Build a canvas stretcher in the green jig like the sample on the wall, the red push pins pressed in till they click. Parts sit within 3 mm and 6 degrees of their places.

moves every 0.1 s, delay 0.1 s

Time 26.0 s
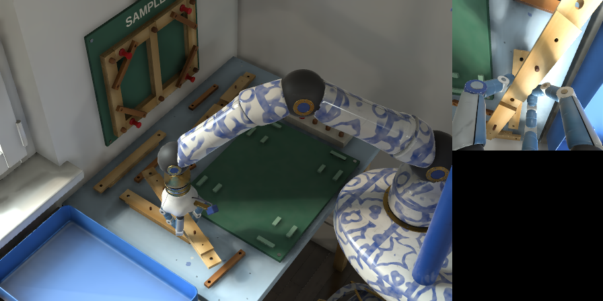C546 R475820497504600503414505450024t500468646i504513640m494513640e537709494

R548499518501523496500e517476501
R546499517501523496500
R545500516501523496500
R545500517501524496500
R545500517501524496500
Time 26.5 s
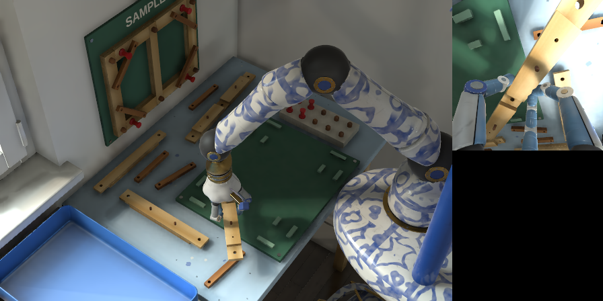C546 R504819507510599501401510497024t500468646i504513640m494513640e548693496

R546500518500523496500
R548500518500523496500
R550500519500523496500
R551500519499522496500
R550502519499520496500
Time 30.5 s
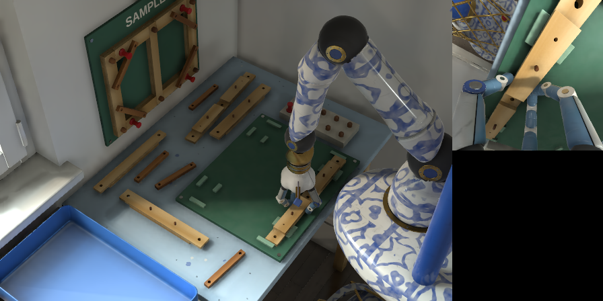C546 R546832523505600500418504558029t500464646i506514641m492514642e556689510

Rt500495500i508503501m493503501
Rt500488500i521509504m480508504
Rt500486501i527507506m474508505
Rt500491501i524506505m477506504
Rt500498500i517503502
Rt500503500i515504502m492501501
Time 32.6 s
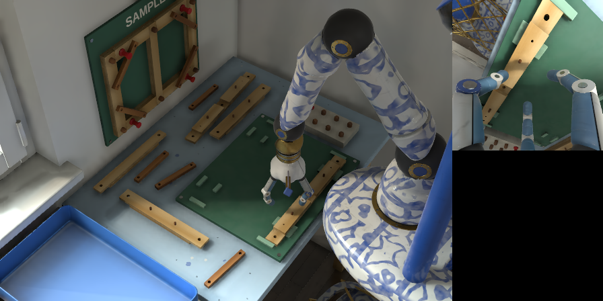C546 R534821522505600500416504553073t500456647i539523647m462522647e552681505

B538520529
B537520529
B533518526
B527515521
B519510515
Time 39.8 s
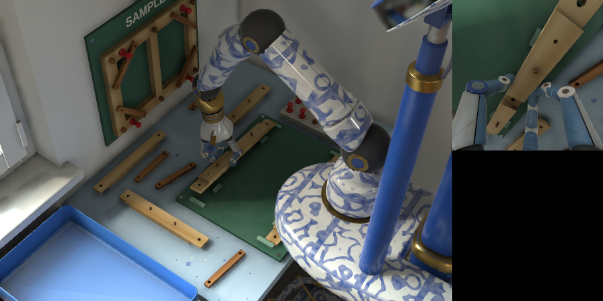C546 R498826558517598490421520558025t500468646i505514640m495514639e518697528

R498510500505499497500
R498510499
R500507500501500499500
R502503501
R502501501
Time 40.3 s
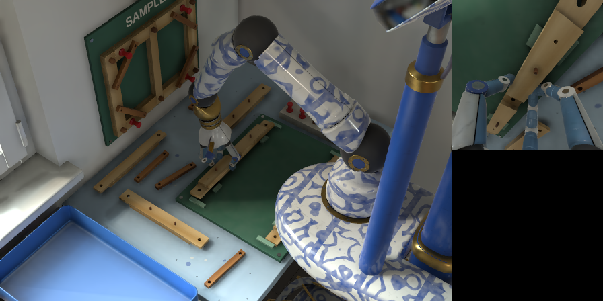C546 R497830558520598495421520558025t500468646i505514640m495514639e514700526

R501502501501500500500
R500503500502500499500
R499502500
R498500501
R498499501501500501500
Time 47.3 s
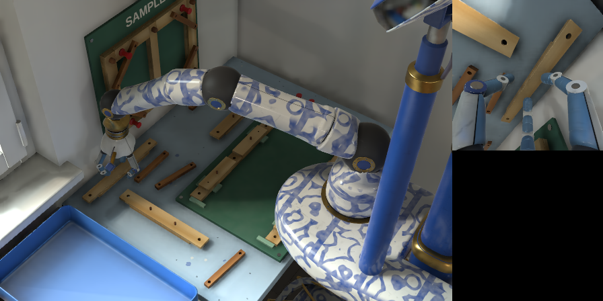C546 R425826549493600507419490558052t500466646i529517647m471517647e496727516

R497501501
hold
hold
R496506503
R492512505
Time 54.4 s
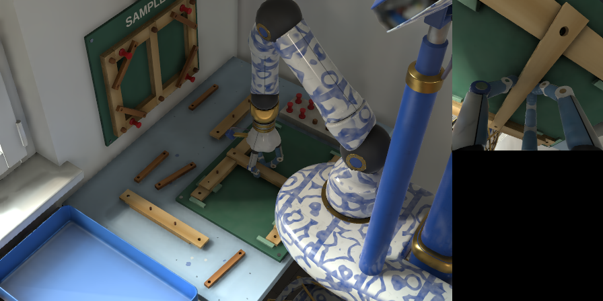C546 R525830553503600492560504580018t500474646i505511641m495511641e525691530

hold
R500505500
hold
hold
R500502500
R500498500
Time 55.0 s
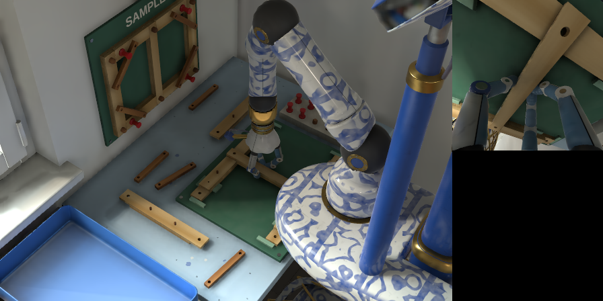C546 R525830553505600494560502580018t500474646i505511641m495511641e524691529

R500495500
R500492499499500501500
R500488500494500506500
R500486502490500510500
R500490503492500508500
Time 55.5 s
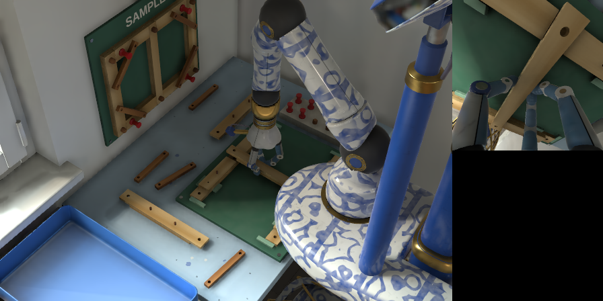C546 R525826553497599486559513580018t500474646i505511642m495511641e531687532

R499496501496500504500
hold
R500500500499500501500
hold
hold
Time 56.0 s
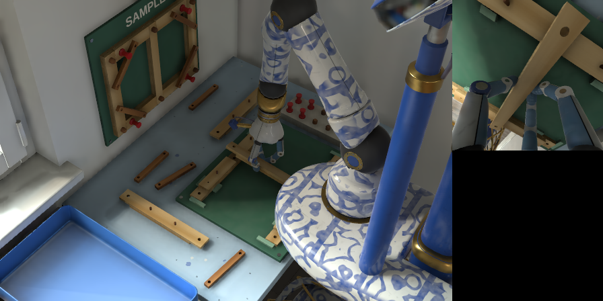C546 R524825553493598482559519579018t500474646i505511642m495511641e534687534

R500506500499500498500e490507500
R500512499498500496500
R500512499498500497500
R500507500
R502503499
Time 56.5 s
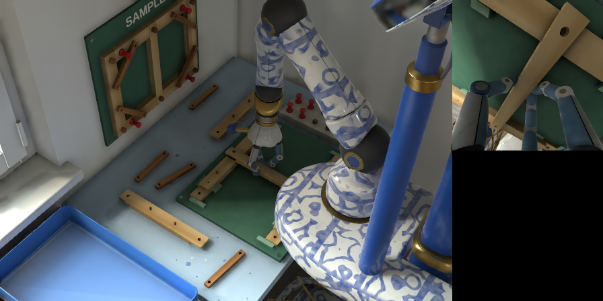C546 R525829553496598480559519578018t500474646i505511642m495511641e529691536

R502502498
R502503499499500499500
R501505499499500497500
R501505501
R501504502
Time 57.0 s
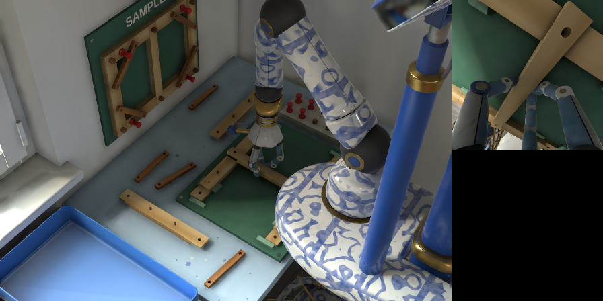C546 R525829553498598478559519578018t500474646i505511642m495511641e528692536

R501504502502500498500
R500504501504500497500
R499503499507500495500
R499504498510500493500
R499505498508500494500
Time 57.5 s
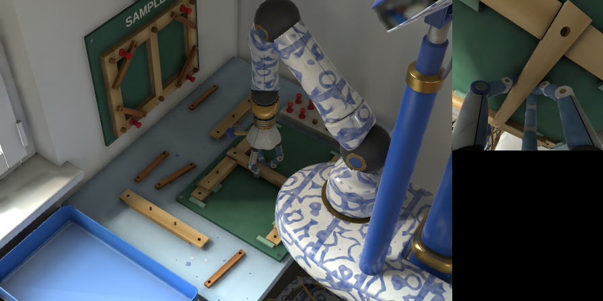C546 R525830553505599488560507579018t500473646i505511641m495511641e523692530

R499507498504500496500
R500507499
hold
R500505500501500500500
hold
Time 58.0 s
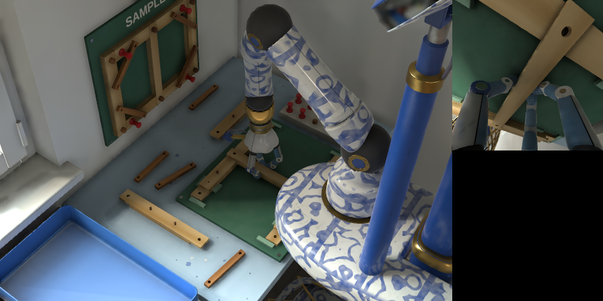C546 R525831553508599491560502580018t500474646i505511641m495511640e521693527

hold
R500502500
R500499499
R500495499
R500492500499500501500
R499488501494499506500
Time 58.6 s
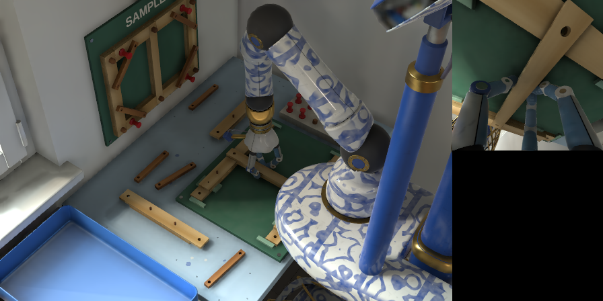C546 R525829553508599492560502580018t500474646i505511642m496511641e522691526

R499486502490499510500
R500489502493500508500
R500496501497500504500
hold
hold
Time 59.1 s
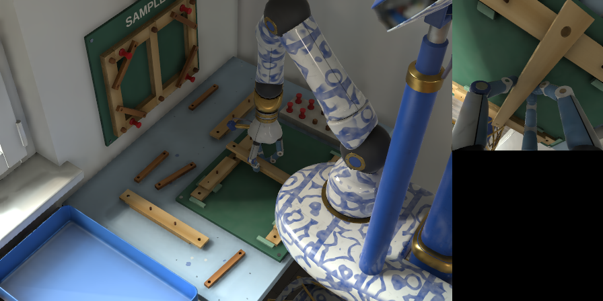C546 R524825553496598482559517579018t500474646i505511642m495511641e530688532

hold
hold
R500501500497501498500
R500503500495501496500
R499507500496500497500
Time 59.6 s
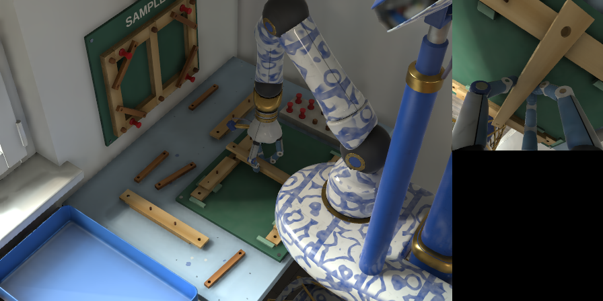C546 R524826553499597478560519578018t500474646i505511642m495511641e528690532

R500510500
R501509500
R500507500
R501503499
R502501498
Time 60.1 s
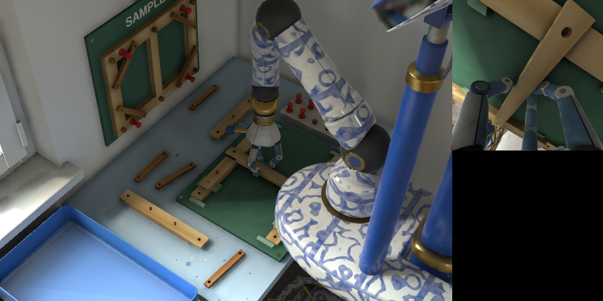C546 R525830553500597476560519578018t500474646i505511642m495511641e526693535

R502503498499500498500
R501504499499500497500
R500504501
R501504502
R501504502501500498500
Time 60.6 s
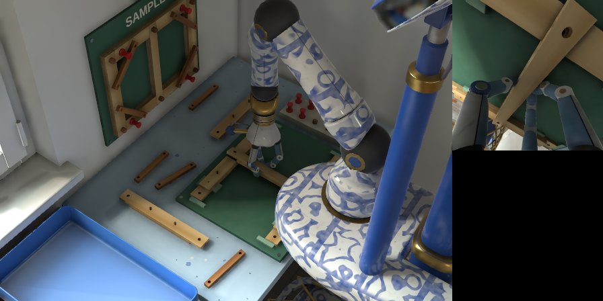C546 R525830553501597475560519578017t500474646i505511641m495511641e525694535

R501504501504500497500
R500505499508500494500
R500507498510500492500
R499506498508500494500
R499506499505500497500
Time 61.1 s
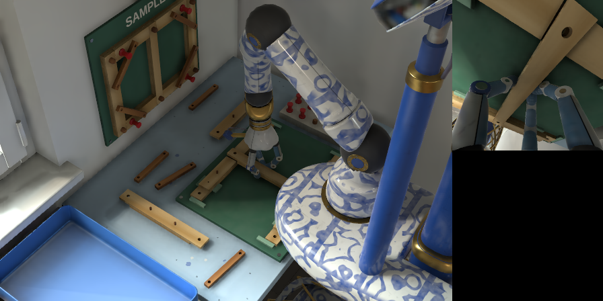C546 R525831553510598485561506579017t500474646i505511641m495511640e521695529

R499506499
hold
R500505499500500499500
hold
hold
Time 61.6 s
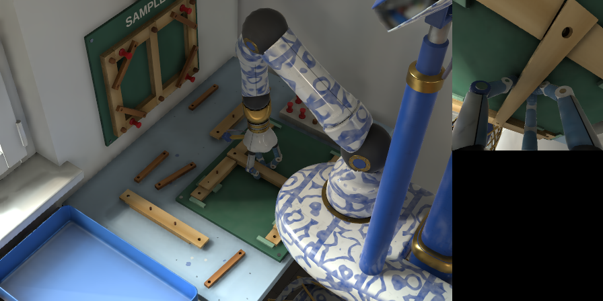C546 R525831553512599488561502579018t500474646i505511641m495511640e519695526

R500504499501500499500
R500502499503500498500
hold
R500503498501499499500
hold
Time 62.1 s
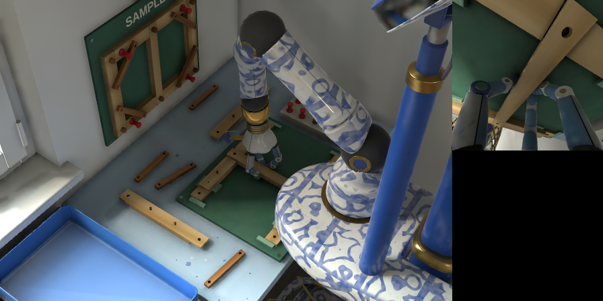C546 R525831553513599491561499579018t500474646i505511641m495511641e517695524

R499503498500499499500
R499504498499499499500
R500505499498500500500
R500505500496500500500
R500505500496500500500
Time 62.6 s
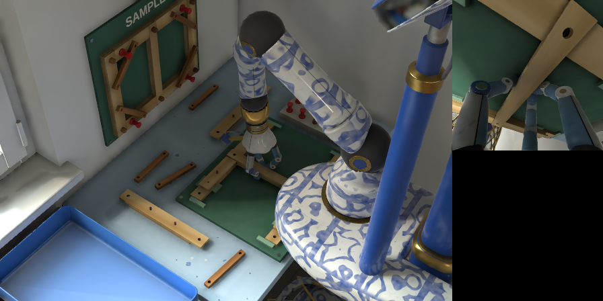C546 R525832553513598488560502580018t500474645i505511642m495512641e517696525

R500506500i478479478
R500506500500501499500
hold
hold
R500503500
R500501500t500524489i482485485m516484486
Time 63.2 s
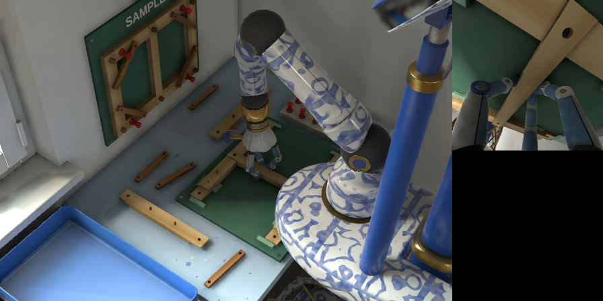C546 R525832553513598485561504579018t500474645i505511642m496512641e518696527

R500500500t500509497i494494496m506494496
Rt500499500i500500501m500501500
R499501500500500499500i501500500m499501500
Rt500499500i501500500m499501500
Rt500498500i501500499m499500500
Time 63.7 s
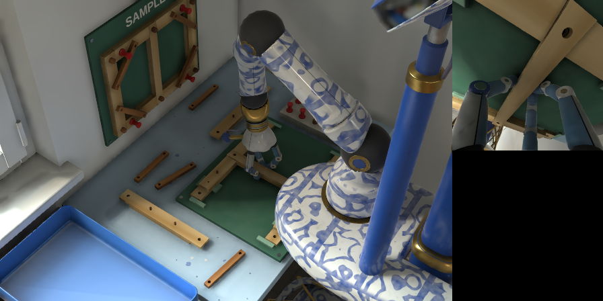C546 R525832553514598485561503579022t500473646i507513643m494514642e517697526

Rt500494500i507502500m493502501
Rt500485500i522508502m482507503
R500500499t500480501i529511503m475506504
Rt500481501i531512504
Rt500495501i531511503
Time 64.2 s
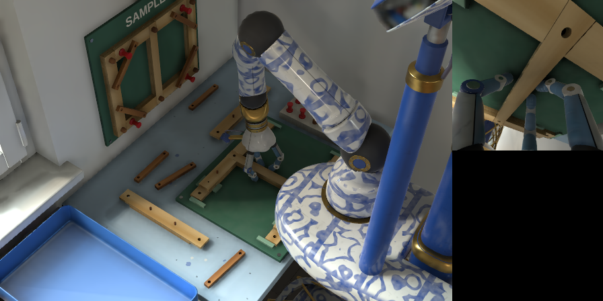C546 R525831553514598485561503579045t500460646i517516642m480518644e517696526

Rt500504500i529509503m494500501
Rt500508500i529508503m497500501
Rt500507500i528507504
Ri527507504
hold
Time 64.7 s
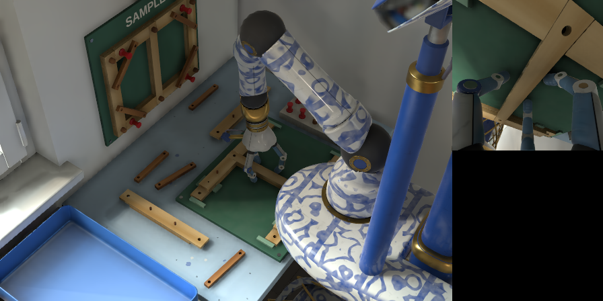C546 R525831553514598486561502579062t500459646i533520642m466520647e518695525

R499505501i525507504
Ri524507505
hold
hold
Ri521508504
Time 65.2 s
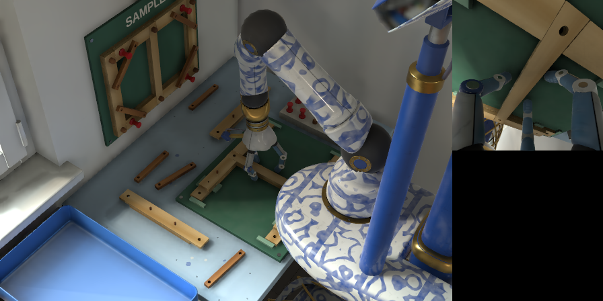C546 R525830553513598487561502579063t500461646i536519645m466520647e518695525

R500506500i520507504
R500500499i519507504
R500492501497498499500i517508504
R498485509498493499500i514507502
R496481518499487500500i496500500
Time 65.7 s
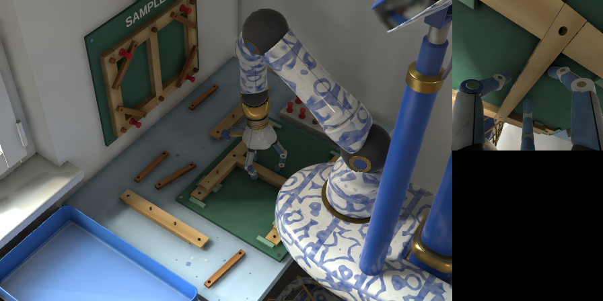C546 R525827554513598487559503581074t500461646i552525650m466520647e520693523

R492485530501479501500i484495498
R490491542502472502500i482494497
R489497544502470503500
R490499542501469504500
R490500540501469504500
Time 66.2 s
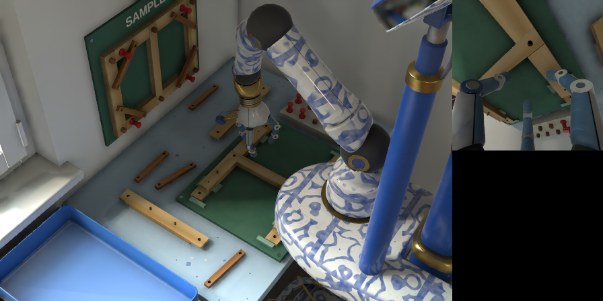C546 R521821571514599494522503598064t500461646i536521647m466520647e521693528

R491500540501469504500
R490500540501468505500
R491500539500469505500
R491500541499469505500
R490501543499469504500
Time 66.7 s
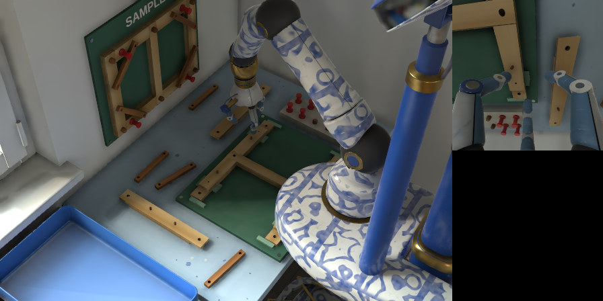C546 R515822596507600501457502590063t500461646i535520647m466520647e529699545

R490503543499472504500
R490506542499475504500
R492512532499481503500
R495516519500487502500
R498511507
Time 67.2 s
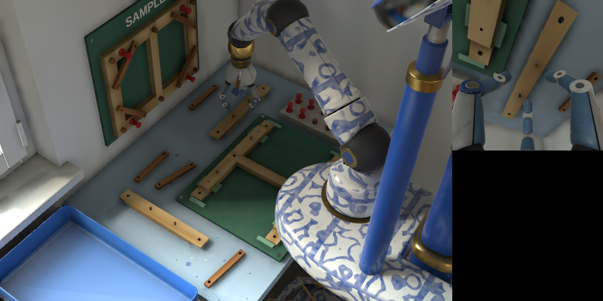C546 R511825616502600499422502563063t500461646i535520647m466520647e534710558

hold
hold
R499500500500499500500
hold
hold
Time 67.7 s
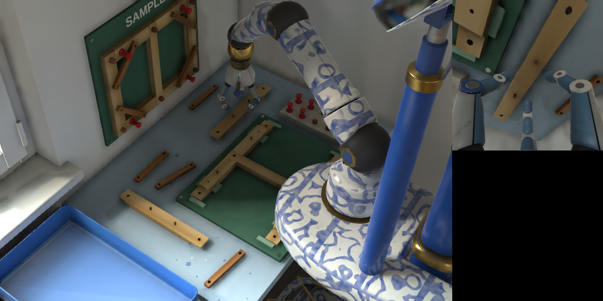C546 R510828618501600500419501558063t500461646i535520647m466520647e534713560

R500509499
R499517500
R499516500
R500511500t500502500i497498500m502498500
R500506500t500505500i495497500m504497500
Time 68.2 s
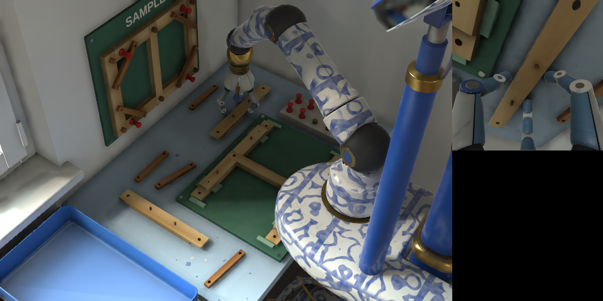C546 R510834618501600500419501558063t500461646i535520647m466520647e533717561

R500502500m504497500
Rt500505500i495497500m505498500
Rt500504500i495497500m505498500
Rt500505500i495497500m505498500
Rt500499500i495497500m504497500
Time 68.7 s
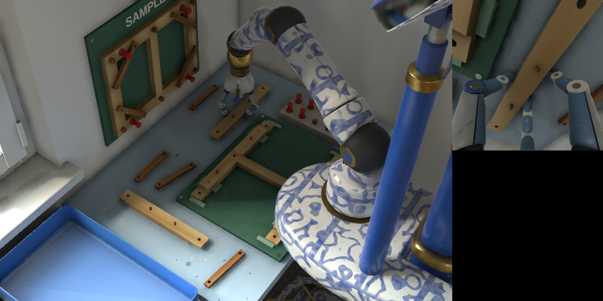C546 R509835618500600500419501558051t500467647i530517647m471517647e533717561

Rt500499500i495497500m499500500
Ri495497500m499500500
Ri495497500
Ri494497500
Rt500507498i491494496m509495497
Rt500520493i477486488m524486489
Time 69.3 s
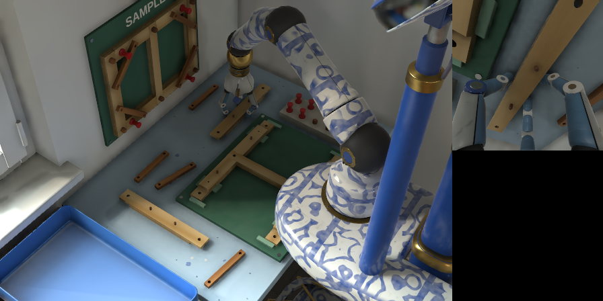C546 R509835617500600500419500558047t500466647i524515647m473516646e533717561

Rt500531486i467480477m535479478
Rt500533484i470479478m530479479
Rt500537482i480478484m519480486
Rt500535484i484480486m515481487
Rt500534484i485480486
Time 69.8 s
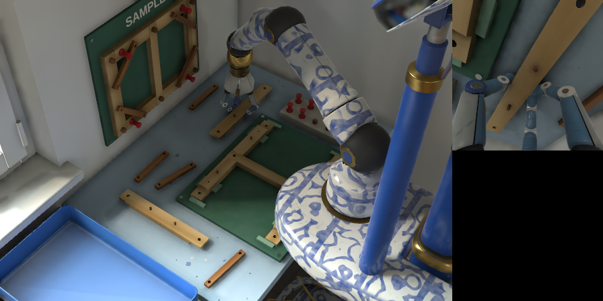C546 R510835618501600499419501558025t500467646i505513640m493513639e533717561

Ri485479485
R500499500i485479484m516480485
R500494500
R499487499
R497479494500505500500e495486490
R494473487499511499500i486478484m515479485
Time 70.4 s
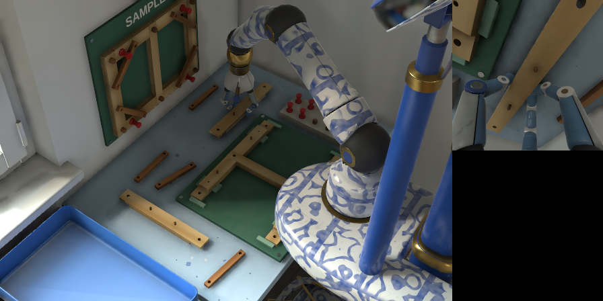C546 R509831617501600500419501559025t500467646i505513640m493513640e532713559

R487474472499518499500
R481481458498523499500
R479489453497525498500
R479495453497527498500
R480498454497528499500
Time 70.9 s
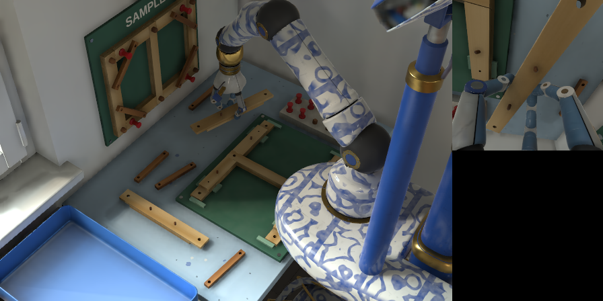C546 R501821601502600497444503583024t500467646i505513640m493513640e526703547

R480498456497528500500i487477484m514478485
R481497457497528500500
R481498458497527500500
R481497457497527500500
R481497456497527501500
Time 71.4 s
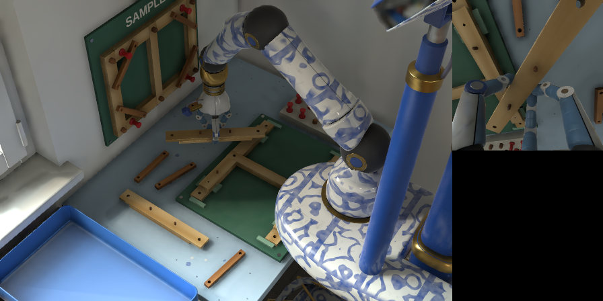C546 R489820574499600492500508600024t500467646i505513640m493513640e518697529

R480497453497528501500i487477485
R479498452497527501500
R479501453498524501500t500535483i488477485m513478486
R481504456498521501500
R487510468498515501500
